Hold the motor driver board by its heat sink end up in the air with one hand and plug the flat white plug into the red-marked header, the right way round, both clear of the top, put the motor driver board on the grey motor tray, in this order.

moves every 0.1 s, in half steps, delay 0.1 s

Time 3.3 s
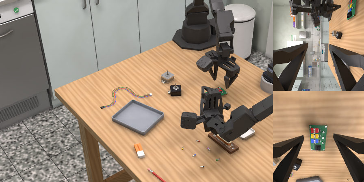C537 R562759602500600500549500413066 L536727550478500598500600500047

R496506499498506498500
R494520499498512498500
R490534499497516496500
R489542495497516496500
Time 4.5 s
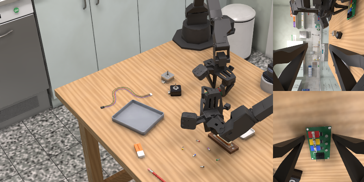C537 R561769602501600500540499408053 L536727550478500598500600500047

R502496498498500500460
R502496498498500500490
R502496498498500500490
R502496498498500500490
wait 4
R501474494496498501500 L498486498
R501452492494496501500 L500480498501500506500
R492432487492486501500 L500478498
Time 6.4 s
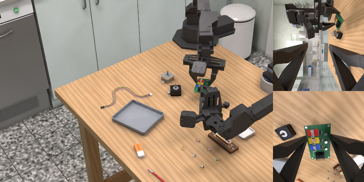C537 R539751594501600501598499481049 L535727554477500597500600500047

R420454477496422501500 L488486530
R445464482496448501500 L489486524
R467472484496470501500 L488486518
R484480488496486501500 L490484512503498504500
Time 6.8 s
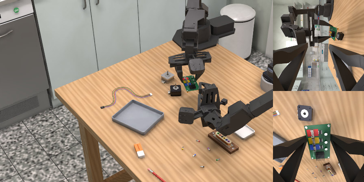C537 R530747593501600501599499511049 L535728558477500597500600500047

L491484505
hold
hold
R499464492494500501500 L493482505503500504500
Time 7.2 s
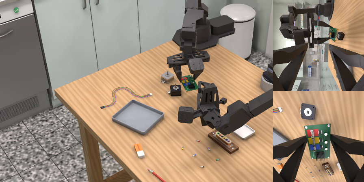C537 R530747592501600501599499513049 L534728558477500597501600500047

R501442490492500501500 L491478509505500503500
R500420488490502501500 L488476516508502501500
R500404486490502499500 L487476522508502501500
R502402484492502499500 L486478526508502501500
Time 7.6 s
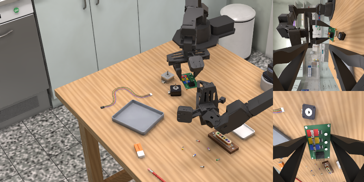C537 R530742592501600501599498513049 L533727560477498597502600502047

R502408484494500499500 L484480531508500501494
R503424481 L480480543
R505442479 L478480560506500501488
R507464477 L477480578
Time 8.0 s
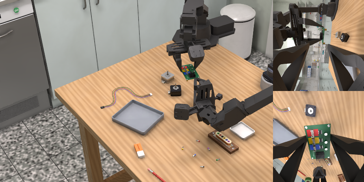C537 R530732589502600500599498513049 L531726565477496597504600505035

R508476475 L478480586
R507480477 L483480575
R505482481 L484480557
L486480532
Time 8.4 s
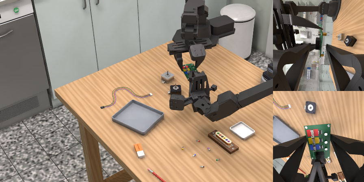C537 R531730586502600500599498513049 L529726579479495598504600506035

R503484492 L488480514503498504497
hold
hold
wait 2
L494482501503498504469
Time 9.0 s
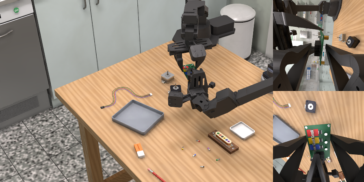C537 R531730586502600501599498513049 L528726580478495597504600506032

hold
hold
hold
hold
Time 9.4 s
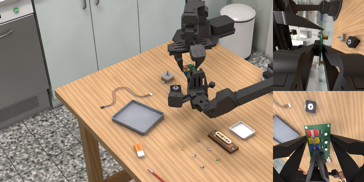C537 R530731586502600501599498513049 L528726580478495597506600506011

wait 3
R501480496 L496476501
R500476498494500501515 L496470499503500508500
R500472498 L496468499
R499468496
R497456496496496501500
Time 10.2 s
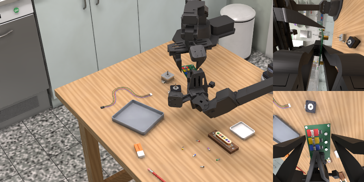C537 R530730586502600501599498513064 L528726580478495597505600506011

R490446499496488501494
R473450506496466501500
R452462515494444499493
R426484519492418499500
